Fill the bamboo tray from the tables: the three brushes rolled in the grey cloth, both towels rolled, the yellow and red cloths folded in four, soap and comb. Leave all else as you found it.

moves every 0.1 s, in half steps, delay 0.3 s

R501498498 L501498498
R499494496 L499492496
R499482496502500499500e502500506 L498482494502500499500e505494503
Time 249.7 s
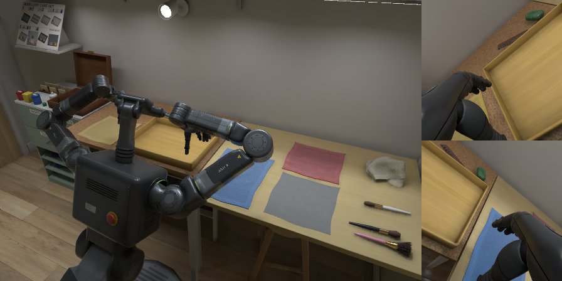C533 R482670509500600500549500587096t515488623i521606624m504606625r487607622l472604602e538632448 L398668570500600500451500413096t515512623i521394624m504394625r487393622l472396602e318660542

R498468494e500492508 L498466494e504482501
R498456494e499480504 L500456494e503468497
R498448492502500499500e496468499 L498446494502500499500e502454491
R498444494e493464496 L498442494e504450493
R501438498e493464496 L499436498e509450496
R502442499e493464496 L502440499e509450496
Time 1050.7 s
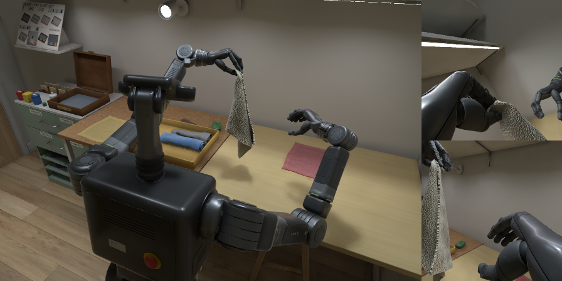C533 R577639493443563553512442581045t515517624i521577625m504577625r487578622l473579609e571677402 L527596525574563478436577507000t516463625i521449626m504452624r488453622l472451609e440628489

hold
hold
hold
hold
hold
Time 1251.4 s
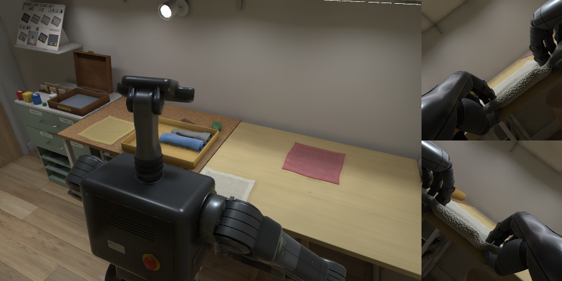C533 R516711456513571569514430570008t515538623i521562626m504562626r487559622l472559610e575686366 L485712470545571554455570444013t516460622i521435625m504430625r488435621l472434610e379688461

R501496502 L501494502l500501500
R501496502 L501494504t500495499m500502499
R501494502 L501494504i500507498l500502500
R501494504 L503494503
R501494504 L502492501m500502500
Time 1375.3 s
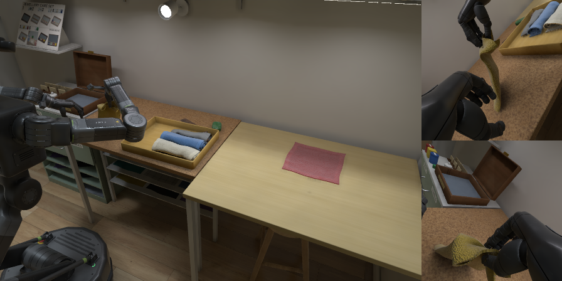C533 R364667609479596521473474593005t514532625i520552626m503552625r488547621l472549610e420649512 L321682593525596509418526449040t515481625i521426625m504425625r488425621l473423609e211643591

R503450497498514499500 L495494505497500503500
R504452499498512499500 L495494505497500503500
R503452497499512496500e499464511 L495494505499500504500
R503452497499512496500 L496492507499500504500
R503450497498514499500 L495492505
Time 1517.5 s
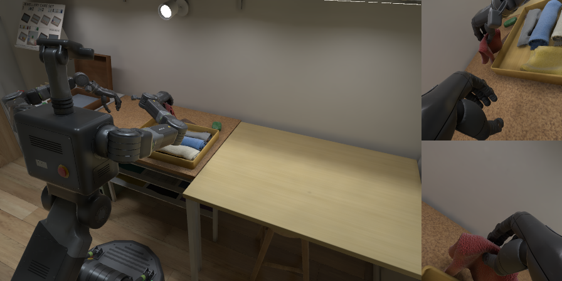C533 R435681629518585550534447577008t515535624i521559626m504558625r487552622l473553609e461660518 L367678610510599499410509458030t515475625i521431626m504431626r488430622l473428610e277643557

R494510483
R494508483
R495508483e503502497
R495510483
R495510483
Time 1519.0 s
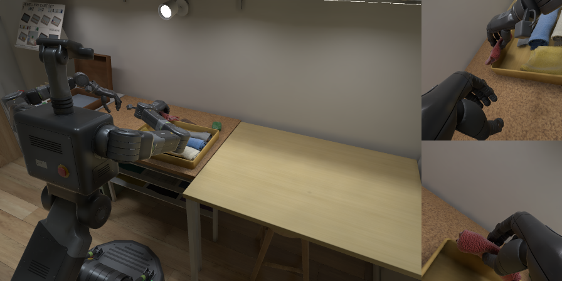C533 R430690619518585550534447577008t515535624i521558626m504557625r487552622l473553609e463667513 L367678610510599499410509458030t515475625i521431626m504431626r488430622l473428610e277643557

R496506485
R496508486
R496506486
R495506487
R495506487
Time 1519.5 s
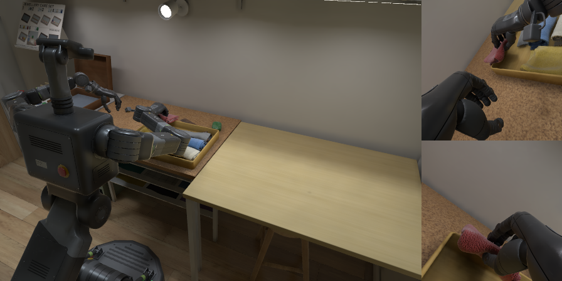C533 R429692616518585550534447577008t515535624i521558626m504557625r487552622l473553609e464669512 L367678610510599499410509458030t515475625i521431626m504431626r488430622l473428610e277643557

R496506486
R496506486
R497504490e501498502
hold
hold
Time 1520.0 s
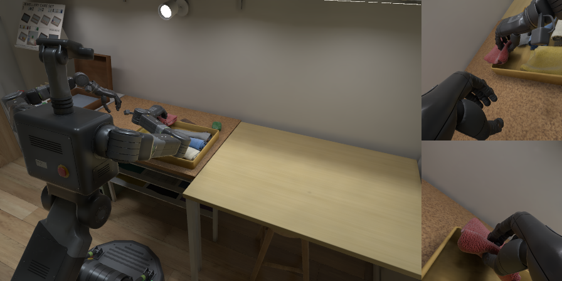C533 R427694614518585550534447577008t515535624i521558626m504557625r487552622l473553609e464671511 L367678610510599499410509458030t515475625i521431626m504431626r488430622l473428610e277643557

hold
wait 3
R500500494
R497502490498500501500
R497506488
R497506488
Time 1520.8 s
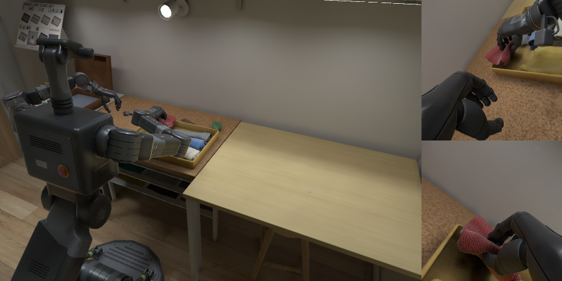C533 R427695613518585550534447577008t515535624i521558626m504557625r487552622l473553609e464671511 L367678610510599499410509458030t515475625i521431626m504431626r488430622l473428610e277643557

R497506488
R497504488
R497504488
R497504488498502501500
R497506488
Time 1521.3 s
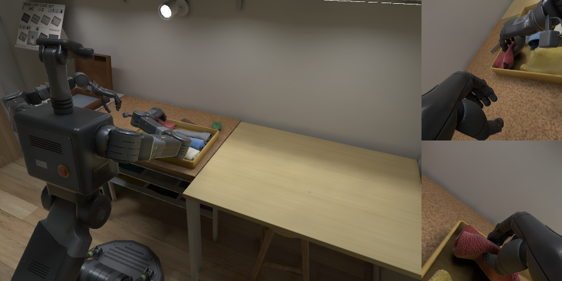C533 R426697611518585549534448578008t515535624i521558626m504558625r487552622l473553609e465672510 L367678610510599499410509458030t515475625i521431626m504431626r488430622l473428610e277643557

R495504489
R497506488
R497504488
R497506488499500502500
R497506488
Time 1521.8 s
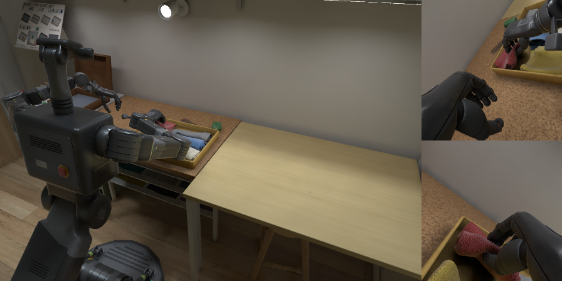C533 R425699608518586548535449578008t515535624i521558626m504557625r487552622l473553609e464674509 L367678610510599499410509458030t515475625i521431626m504431626r488430622l473428610e277643557

R497506488
R497504488
R497504488498500501500
R497506488
hold
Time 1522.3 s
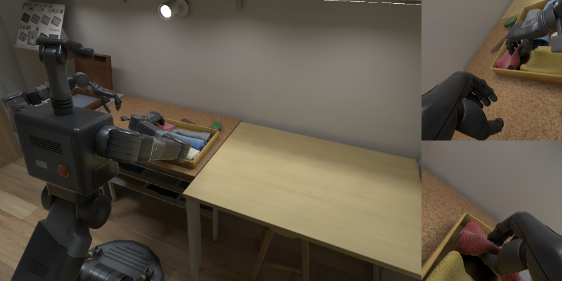C533 R424701606517586548536449579008t515535624i521558626m504557625r487552622l473553609e464675508 L367678610510599499410509458030t515475625i521431626m504431626r488430622l473428610e277643557

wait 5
R499496498
hold
hold
hold
hold
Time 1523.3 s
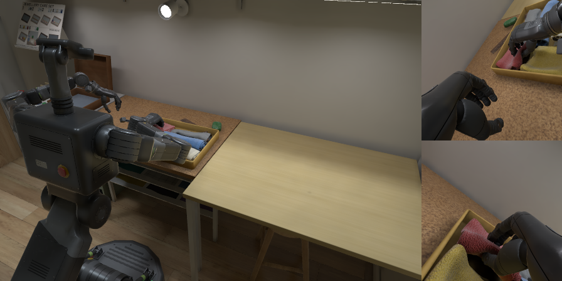C533 R423702604517587547536450579008t515535624i521558626m504557625r487552622l473553609e464676507 L367678610510599499410509458030t515475625i521431626m504431626r488430622l473428610e277643557

hold
R499500496496500501500
R498502494493500504500
R498502492491500504500
R500502492493500504500
R500500494494500502500
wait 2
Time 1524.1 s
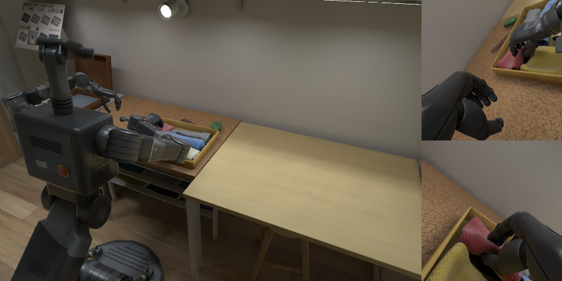C533 R422703603515589543537455581008t515535624i521558626m504557625r487552622l473553609e464676507 L367678610510599499410509458030t515475625i521431626m504431626r488430622l473428610e277643557

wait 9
R502498501
R503498505
R504498507e500492506
R504498507
hold
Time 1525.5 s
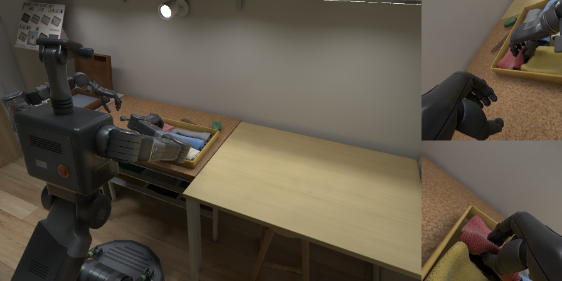C533 R423703604515590541537456582008t515535624i521558626m504557625r487552622l473553609e464676508 L367678610510599499410509458030t515475625i521431626m504431626r488430622l473428610e277643557

hold
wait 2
R499494496
R498492494t501509497i499496498m500500499r500504500l499505501
R498492494t500497499i500506500m500508500r500508499l498512501
R500494494t500489500i500512500m500513500r500518499l500516500
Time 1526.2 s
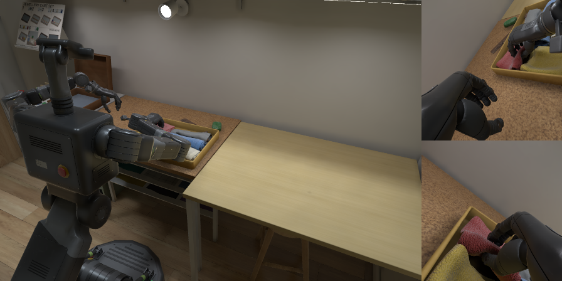C533 R423703605515590541537456582008t515535624i521558626m504557625r487552622l473553609e464675509 L367678610510599499410509458030t515475625i521431626m504431626r488430622l473428610e277643557

R500494494t500487500i500512500m500513500
R500492492t500488500i500510500l501507499
R498492492t500495500i500504500m500503500r500505500l500507499
R497492490t500499500l500505500
R497492490i500499500
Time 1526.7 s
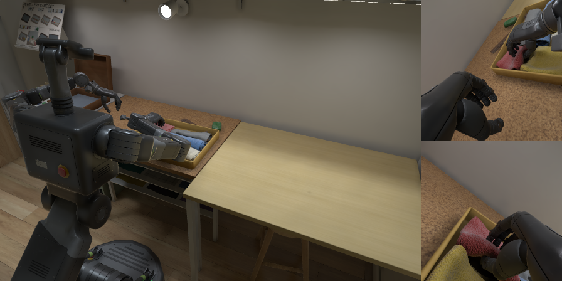C533 R423702604515590541537456582027t515526624i521568625m504569625r487567621l472567610e464675508 L367678610510599499410509458030t515475625i521431626m504431626r488430622l473428610e277643557

R497492490t500501500
R497494490
R497494490
hold
hold
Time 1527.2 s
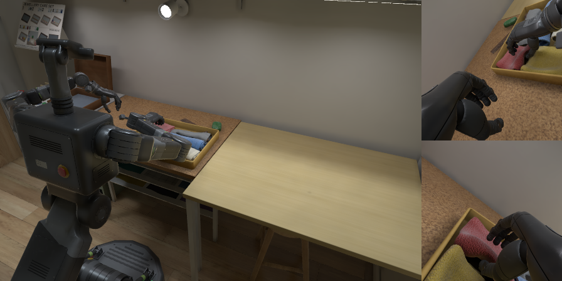C533 R422701602515590541537456582035t515522624i521572625m504572625r487572621l472574609e465675508 L367678610510599499410509458030t515475625i521431626m504431626r488430622l473428610e277643557

hold
R498496494t500494500i500506500m500506500r500506500l500506500
R497492490t500489500i500511500m500511500r500511500l501509500
R497492488t500490500
R497492488l500506500
R497494488
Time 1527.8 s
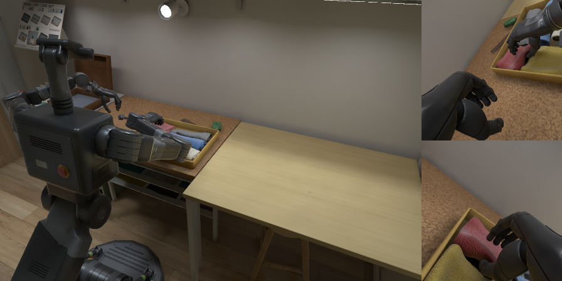C533 R421700601515590541537456582036t515521624i521572625m504573625r487573621l472575610e465675508 L367678610510599499410509458030t515475625i521431626m504431626r488430622l473428610e277643557

R497492488
R497486488499500502500
R497476488497500503500
R497472490e504484509
R498472492496500501500
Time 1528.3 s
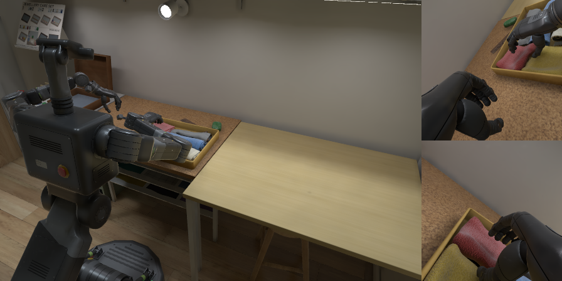C533 R420699599515590541537456582056t515511624i521582625m504583625r487583621l472585610e465675507 L367678610510599499410509458030t515475625i521431626m504431626r488430622l473428610e277643557

R498482494
hold
hold
hold
R505476503496494501500t500495500i500505500m500505500r500505500l500505499
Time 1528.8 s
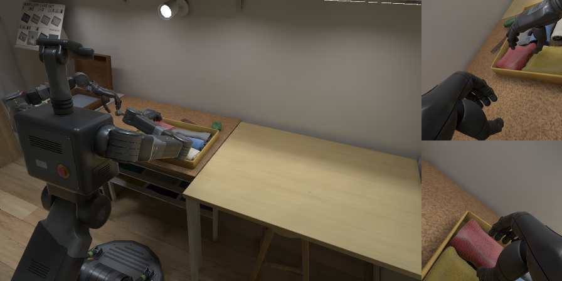C533 R419694597514591539537459583056t515511624i521582625m504583625r487583621l472585610e466672509 L367678610510599499410509458030t515475625i521431626m504431626r488430622l473428610e277643557

R508452508492490502500t500489500i500511500m500511500r500511500l500507498
R511436512490488503500t500484500i500516500m500515500r500514500l500511497
R514442513490488501500t500482499i500514500m500517500r501514500l500512495
R535446522488486501500t500486499i500510500m500514500r501513500l500510495
R556452531484482502500i500507499r500510500l500508496
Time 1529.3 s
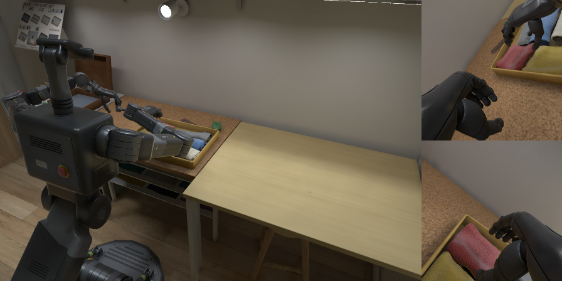C533 R420687599511593535533463587076t515502624i521593626m504593625r487593622l472592608e467668511 L367678610510599499410509458030t515475625i521431626m504431626r488430622l473428610e277643557

R571454535484482502500i500504499e537448501
R573454535484480502500
R571452535484480502500
R567456534485482504500
R543470522490488503500
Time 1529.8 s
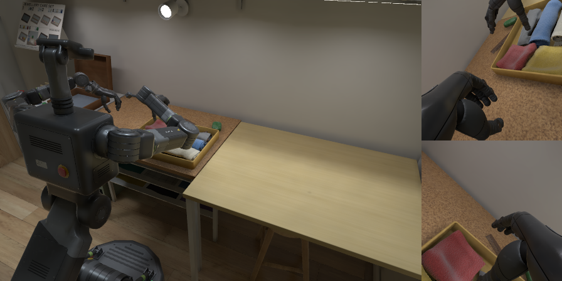C533 R433675606505597524521475595096t515488623i521605624m504606625r487607622l472604602e474657512 L367678610510599499410509458030t515475625i521431626m504431626r488430622l473428610e277643557

R518486508
hold
R501498496502500499500
R501498496
hold
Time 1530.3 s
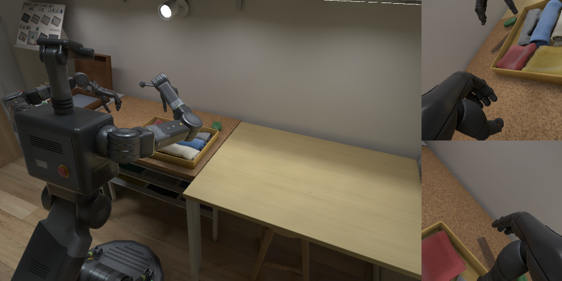C533 R442670610502599517512483598096t515488623i521605624m504606625r487607622l472604602e476651513 L367678610510599499410509458030t515475625i521431626m504431626r488430622l473428610e277643557

hold
L498498499 B500499500
L494498500 B501497500
L490496501 B501494500
L488496501 B501493500
L486496502 B501491500
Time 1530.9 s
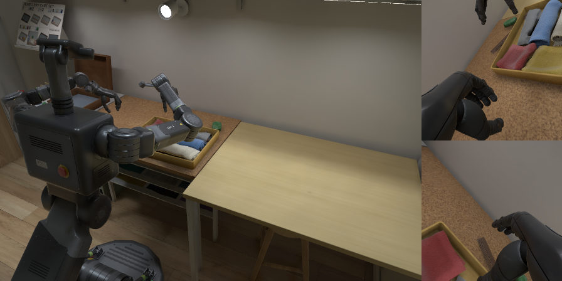C533 R442670610502598517512482598096t515488623i521605624m504606625r487607622l472604602e477651512 L366678610510599499410509458030t515475625i521431626m504431626r488430622l473428610e277643557

L480498501 B501490500
L476498504 B502489500
L474498505 B502488500
L473496507 B502486500
L470498506 B502485500
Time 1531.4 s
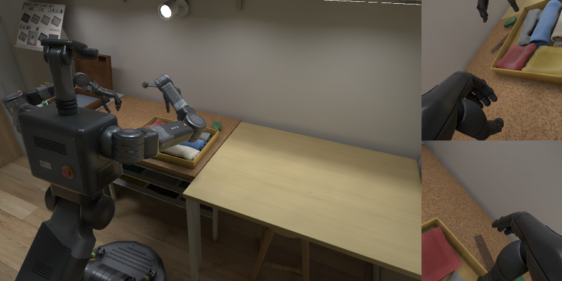C533 R446670609502598517512483598096t515488623i521605624m504606625r487607622l472604602e480651511 L367678610510599499410509458030t515475625i521431626m504431626r488430622l473428610e279643555

L470496504 B502485500
L467498507 B502484500
L467498507 B502483500
L465496507 B503483499
L469496506 B503483499
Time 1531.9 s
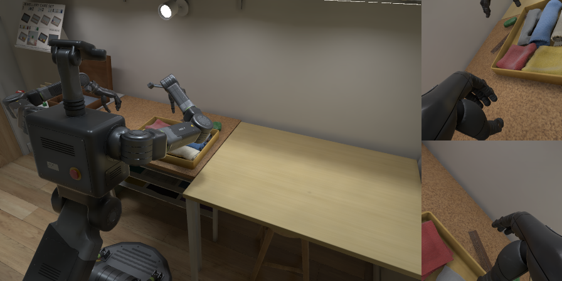C533 R454670607502598517512482598096t515488623i521605624m504606625r487607622l472604602e487651509 L367678610510599499410509458030t515475625i521431626m504431626r488430622l473428610e283642550

L465498509 B502483500
L465498507 B502483500
L466496505 B502484500
L470496506 B502485500
L471498508 B502486500
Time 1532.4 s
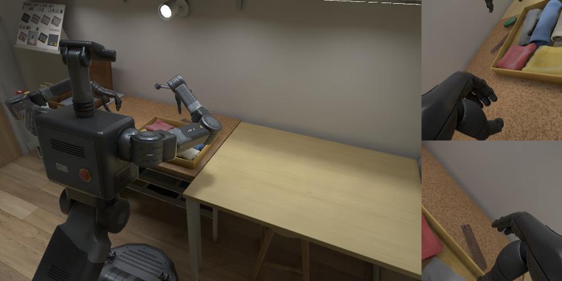C533 R462670604502598517512483598096t515488623i521605624m504606625r487607622l472604602e496651507 L367678610510599499410509458030t515475625i521431626m504431626r488430622l473428610e288641545

L472498505 B502486500
L474498505 B502487500
L478496504 B502488500
L480496503 B502490500
L482498503 B501491500
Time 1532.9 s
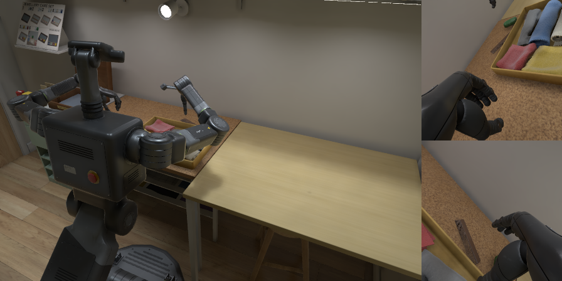C533 R470670602502598517512483598096t515488623i521605624m504606625r487607622l472604602e505651504 L366678610510599499410509458030t515475625i521431626m504431626r488430622l473428610e295640540

L484498502 B501493500
L489496499 B501495500
L494496500 B501497500
L498498499
L499498498
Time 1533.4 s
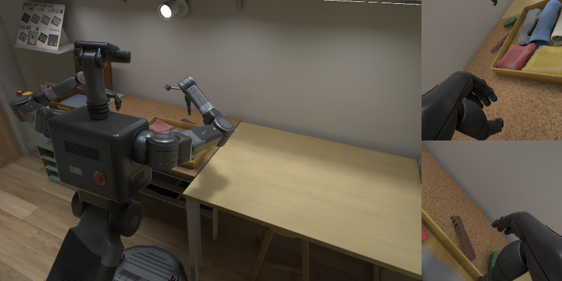C533 R475670601502598517512482598096t515488623i521605624m504606625r487607622l472604602e509651503 L366678610510599499410509458030t515475625i521431626m504431626r488430622l473428610e298640538

hold
hold
hold
R501500498 L501500498
R501514498e485540506 L501514498e505532505
R500536500498500501500e474582513 L502532499498500501500e508564506
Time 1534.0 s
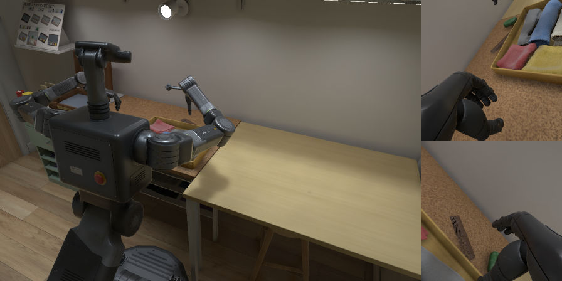C533 R475670601502598517512482598096t515488623i521605624m504606625r487607622l472604602e509651503 L366678610510599499410509458030t515475625i521431626m504431626r488430622l473428610e298640538

R500554500e470610518 L502550499e508586508
R502552501e472608520 L502550499e506586507
R501536498502500499500e474596519 L501538498e503580505
R500514494e473570515 L500516494502500499500e505564505
R500496494e476538510 L498496494e507540502
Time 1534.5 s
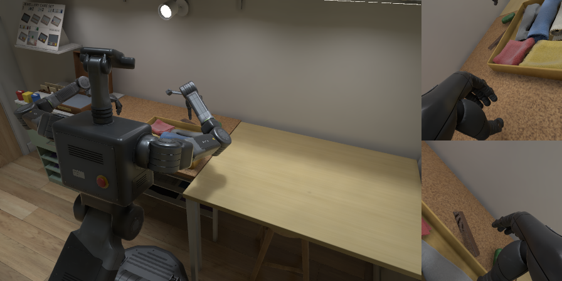C533 R475678601501599516512484598096t515488623i521605624m504606625r487607622l472604602e506664505 L366686611510599498410508458030t515475625i521431626m504431626r488430622l473428610e299650539

R499490496502500499500 Le504516501
R499496496
hold
hold
R530504511496498501500
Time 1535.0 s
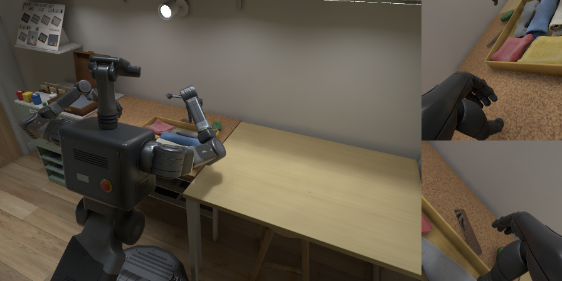C533 R475681601502598518512482598096t515488623i521605624m504606625r487607622l472604602e501679508 L366689610511599499410509458030t515475625i521431626m504431626r488430622l473428610e300663539

R558506524494494500500 L501498498
R578508531492494500500
R574508532492494500500
R576506532492494500500
R572508531492494500500
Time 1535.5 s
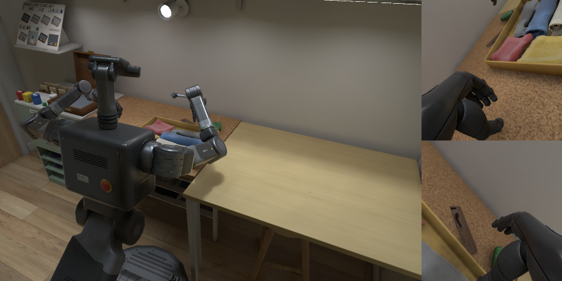C533 R482682604502599514510485598096t515488623i521605624m504606625r487607622l472604602e502677508 L366689610511599498410509458030t515475625i521431626m504431626r488430622l473428610e300663539

R559520528494496500500
R546530525496500501500
R539536525496500501500
R537536523496500499500
R535536524496500499500
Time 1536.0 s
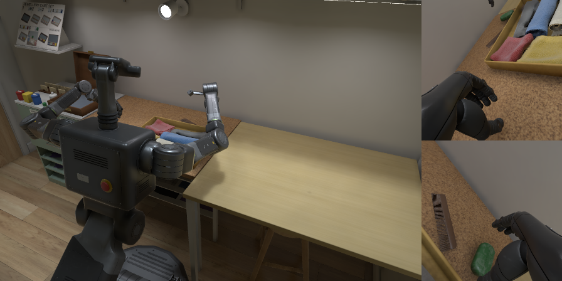C533 R500687612500600507506493600096t515488623i521605624m504606625r487607622l472604602e503668511 L366689610511599498410509458030t515475625i521431626m504431626r488430622l473428610e300663539

R535536522
R524522512
R511508503
hold
R499496498500500500500
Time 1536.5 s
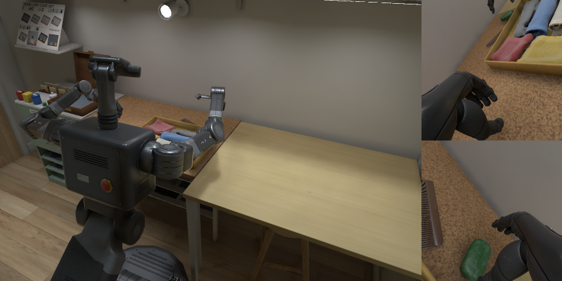C533 R507695617500600503506497600096t515488623i521605624m504606625r487607622l472604602e499663515 L366689610511599498410509458030t515475625i521431626m504431626r488430622l473428610e300663539

hold
hold
R501498496
R501504496
R500516494498502499500
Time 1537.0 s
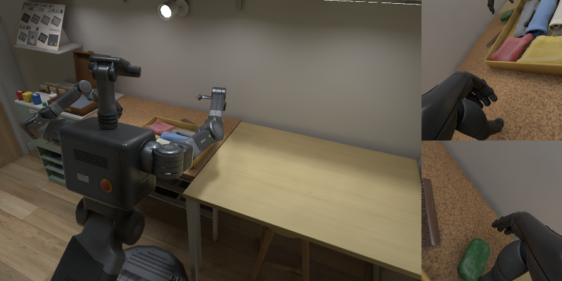C533 R508696618500600503506497600096t515488623i521605624m504606625r487607622l472604602e498661516 L366689610511599498410509458030t515475625i521431626m504431626r488430622l473428610e300663539

R500524494496502499500
R500526494494502500500
R500524494496500501500
R500520494
R501518496
R501516498
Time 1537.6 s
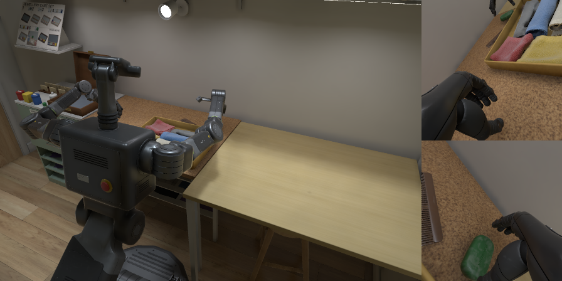C533 R508700617500600501507499600096t515488623i521605624m504606625r487607622l472604602e498662516 L366689610511599498410509458030t515475625i521431626m504431626r488430622l473428610e300663539

R499518496
R499518496
R501516496
R501516498
R501512498
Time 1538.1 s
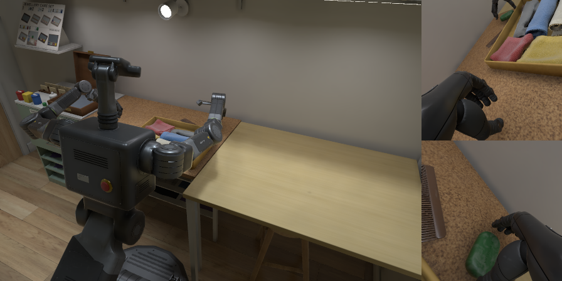C533 R508705617500600500507500600096t515488623i521605624m504606625r487607622l472604602e497664516 L366689610511599498410509458030t515475625i521431626m504431626r488430622l473428610e300663539

R499506496
hold
hold
hold
hold
